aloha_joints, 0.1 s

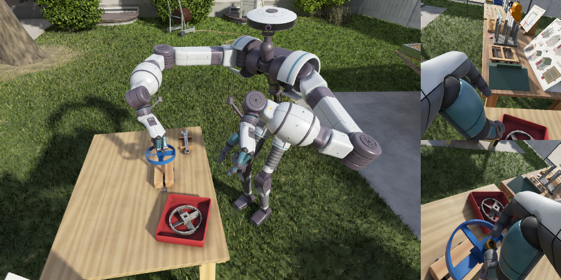R joints 116 31 -97 81 119 -56 -45, 788 5 1067, 1 0 -100, 8 100 0, 14, tips 24 34 133, 26 82 135, 9 54 92. L joints 76 64 -43 127 33 -102 128, 702 367 1177, 61 -19 -77, -29 -96 1, 34, tips 22 -21 153, 21 -95 154, 9 -54 93. Torso joints 491. Base. Camera 1174 859 1786, -51 -63 -59, -78 62 1
[1.335, 1.117, -0.759, 2.224, 0.583, -1.778, 2.234, 0.28, 0.022, -0.021, 0.153, 0.021, -0.095, 0.154, 0.009, -0.054, 0.093, 2.017, 0.533, -1.701, 1.406, 2.076, -0.978, -0.781, 0.11, 0.024, 0.034, 0.133, 0.026, 0.082, 0.135, 0.009, 0.054, 0.092, 0.491, 0.000, 0.000, 0.000]

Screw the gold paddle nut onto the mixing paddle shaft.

[1.335, 1.120, -0.757, 2.224, 0.586, -1.776, 2.233, 0.29, 0.022, -0.021, 0.153, 0.022, -0.095, 0.154, 0.009, -0.054, 0.093, 1.961, 0.425, -1.614, 1.203, 2.194, -1.296, -1.244, 0.11, 0.024, 0.034, 0.133, 0.025, 0.083, 0.135, 0.009, 0.054, 0.093, 0.490, 0.000, 0.000, 0.000]
